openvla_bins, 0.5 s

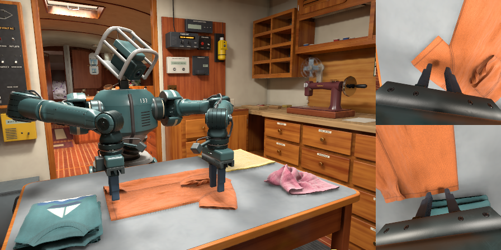R -213 198 751, 2 99 16, 43 14 -89, 32. L 90 187 802, 1 99 16, -44 -14 88, 32. Base. Camera 1165, -2 -99 -16

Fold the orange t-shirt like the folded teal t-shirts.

128 128 128 128 128 128 73 128 128 128 128 128 128 74 132 128 128
